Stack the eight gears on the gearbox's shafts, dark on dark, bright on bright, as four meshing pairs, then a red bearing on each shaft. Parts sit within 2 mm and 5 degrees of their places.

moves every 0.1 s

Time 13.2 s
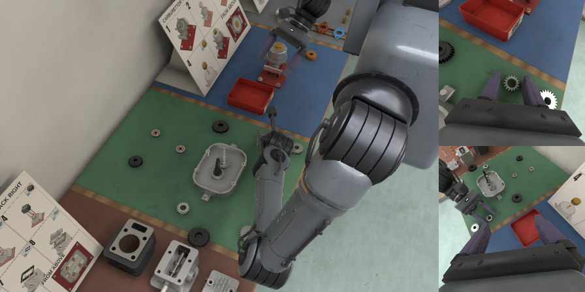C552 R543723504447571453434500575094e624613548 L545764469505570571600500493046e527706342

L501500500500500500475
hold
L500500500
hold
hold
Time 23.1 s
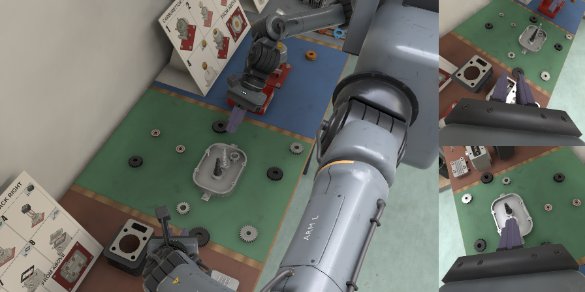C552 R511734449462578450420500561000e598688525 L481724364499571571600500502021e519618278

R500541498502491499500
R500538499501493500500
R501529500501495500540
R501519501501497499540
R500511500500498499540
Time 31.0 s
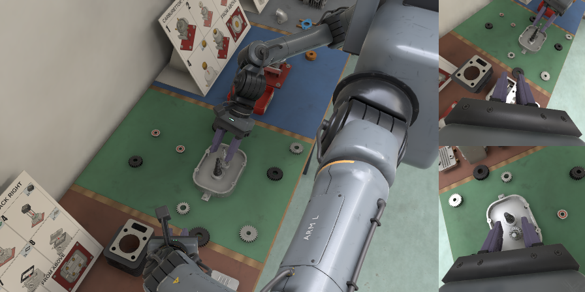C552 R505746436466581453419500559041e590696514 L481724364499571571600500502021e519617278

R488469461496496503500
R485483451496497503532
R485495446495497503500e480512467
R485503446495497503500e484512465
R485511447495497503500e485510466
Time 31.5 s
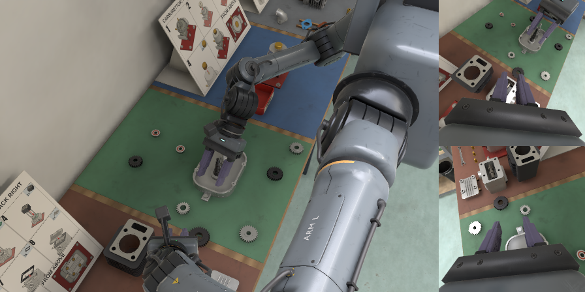C552 R498740412465576445416501554046e578700500 L481723364499571571600500502021e519617278

R485515449496497504500e487509467
R486520451496497504500e488507467
R487523453495497503500e489505468
R489523464496497503500
R492521476497498502500
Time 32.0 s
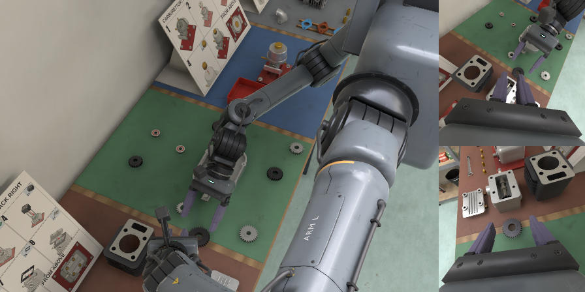C552 R491752385465569436413500549073e571703482 L481723364499571571600500502021e519617278

R496516488498499502500
R499511496e498499499
R500506499e498499502
Re499499501
hold
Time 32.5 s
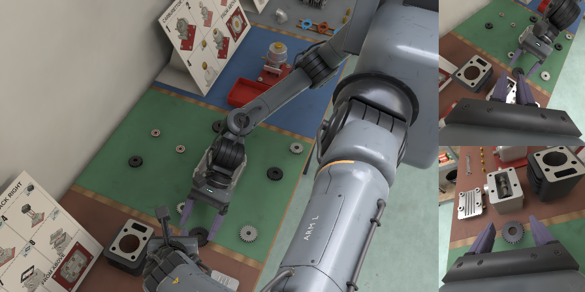C552 R490756382464567435412500548073e570702480 L481723364499571571600500502021e519617278

hold
hold
R501507498e496498502
R501514497e493496502
R501515498e495498500
R501514499
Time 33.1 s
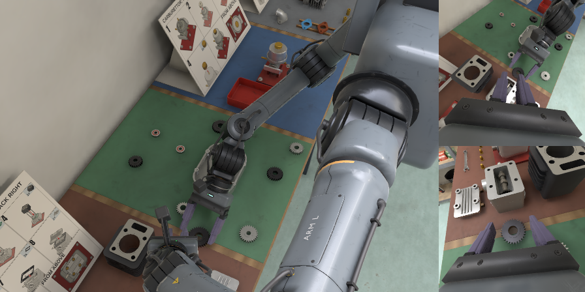C552 R490761382464568435412500548073e568701480 L481723364499571571600500502021e519617278

R500510500
R500507500
hold
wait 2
R500500500500500500475
hold
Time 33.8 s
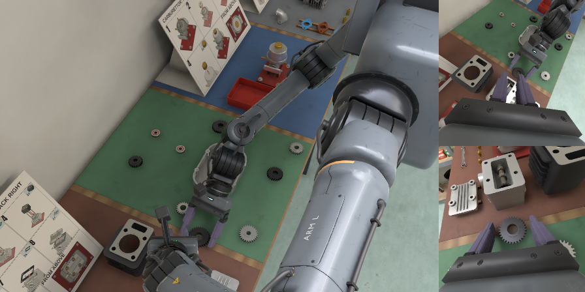C552 R490764381464567435412500548073e568702479 L481723364499571571600500502021e519617278

hold
hold
hold
hold
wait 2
R502490507
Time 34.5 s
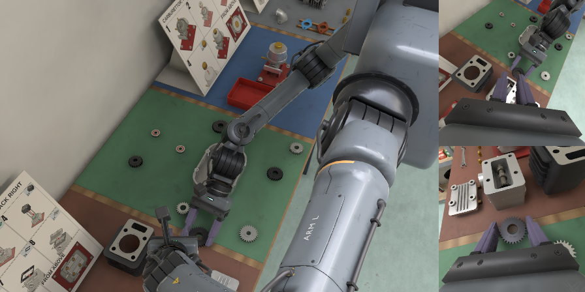C552 R490764381464567435412500548058e568702479 L481723364499571571600500502021e519617278

R504480516
R507473528500501500500
R509470536
R510470541
R510473543499501500500e518493535
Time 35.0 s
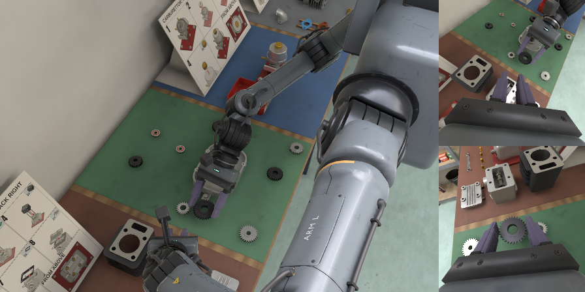C552 R494752395464568436413500549058e573699496 L481723364499571571600500502021e519617278

R511475544e520492534
R512477544e519489534
R512480546500500500500
R511483546500501500500
R510491538
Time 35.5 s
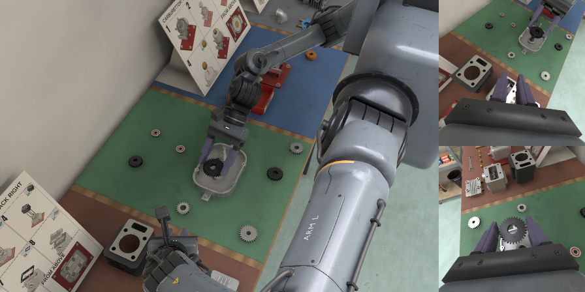C552 R500738422462567437414500551058e584693515 L481723364499571571600500502021e519617278

R507499528
R504505516
R501506507
R500504502
hold
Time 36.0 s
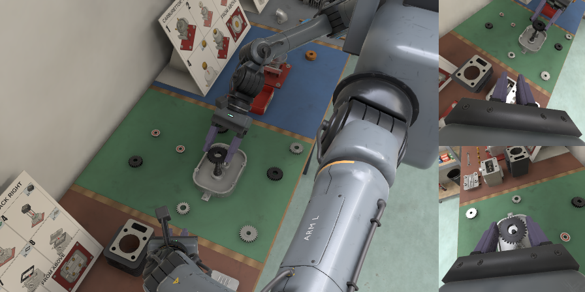C552 R502740431462567436414500551058e588691520 L481723364499571571600500502021e519617278

hold
R500500500
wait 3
R500502500
R501505500
R501511500
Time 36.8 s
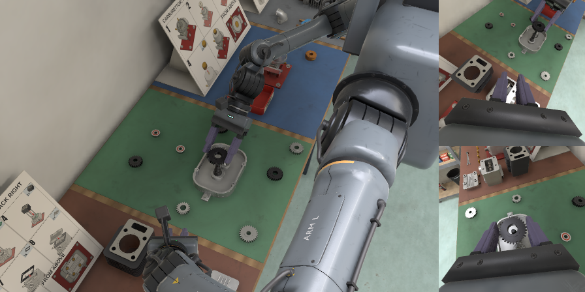C552 R502741431462567436414500551058e589691519 L481723364499571571600500502021e519617278

R500517500
R500519500
R500519500
R500518500
R500518500
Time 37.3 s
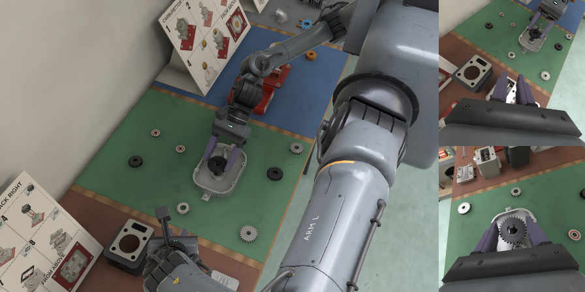C552 R502751431462567436414500551058e590693517 L481723364499571571600500502021e519617278

R500514500
R501510500
R500507501
R500507500
R500505500
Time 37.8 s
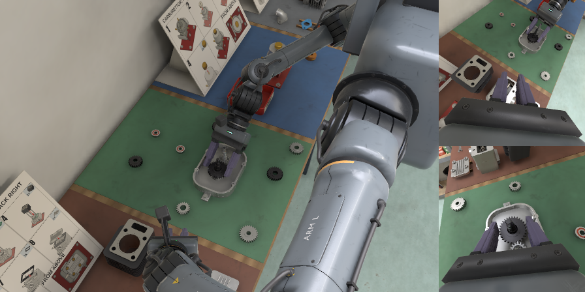C552 R502757431462567436414500551058e590694515 L481723364499571571600500502021e519617278

R500503500
hold
hold
R500501500500500500510
R500501500500500500508
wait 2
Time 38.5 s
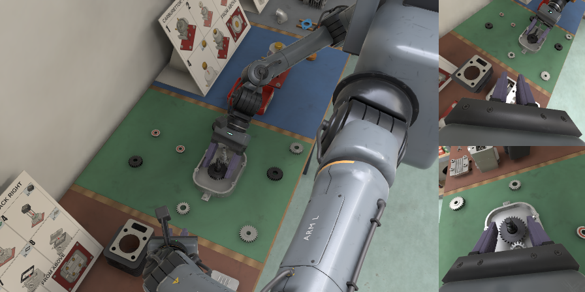C552 R502758431462567436414500551068e590695515 L481724364499571571600500502021e519617278

hold
hold
hold
hold
hold
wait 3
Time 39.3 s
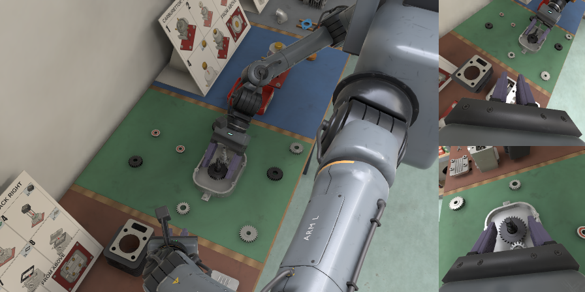C552 R502758431462567436414500551066e590695515 L481723364499571571600500502021e519617278

R500487501
R500472500
R499458500500501500500e499493509
R498450499500502499500e497492509
R494448495500508499500
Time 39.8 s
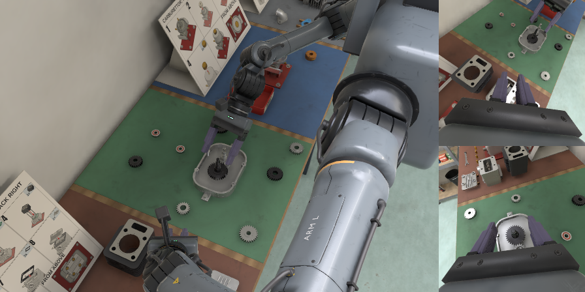C552 R502738431460568438416500554066e589692519 L481723364499571571600500502021e519617278

R487450489500515500486
R480460478500518500500
R472472469500519500500
R466492464500519500500
R467511464500519500500
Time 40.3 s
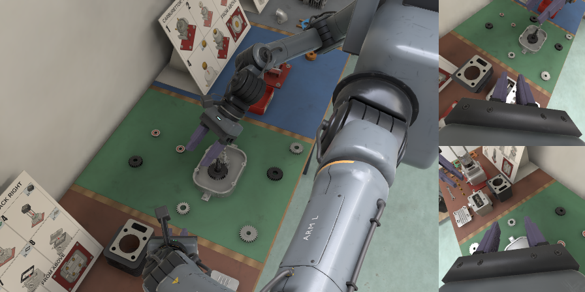C552 R488724416442568455439500579052e578696508 L481723364499571571600500502021e519618278

R472528469500519500500
R478540476500519500500
R484548484500520501500
R489551491501519501500
R494544497501516501500
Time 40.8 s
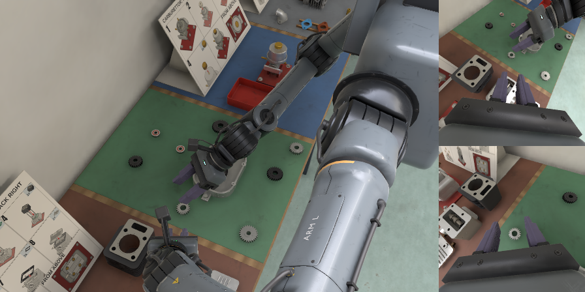C552 R478747405430568478470501596052e571700490 L481724364499571571600500502021e519617278

R497534501501512501500
R499523502501508501500
R500513502500504500500
R500506501500502500500
hold
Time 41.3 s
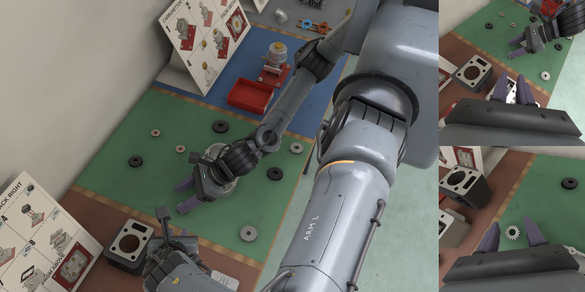C552 R478756405428568486481500598052e569701485 L481723364499571571600500502021e519617278

hold
hold
R500508499e503503495
R501515497
R502516497
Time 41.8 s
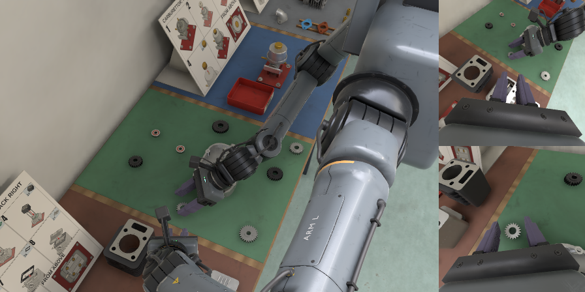C552 R478759405428568486481500598052e570702483 L481724364499571571600500502021e519618278

R500513499
R499510500
R500506500
R501503500
hold
